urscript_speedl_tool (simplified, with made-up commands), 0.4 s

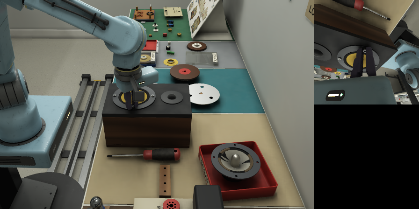R -74 496 670, 0 100 0, -85 0 -52, 8. Base. Camera 641, 0 60 80, 100 1 0

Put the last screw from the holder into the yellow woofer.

speedl(in_tool([-0.007, -0.002, 0.000, 0.01, 0.00, 2.00]), a=5)
rq_move(237)
set_base([0.000, 0.000, 0.000])
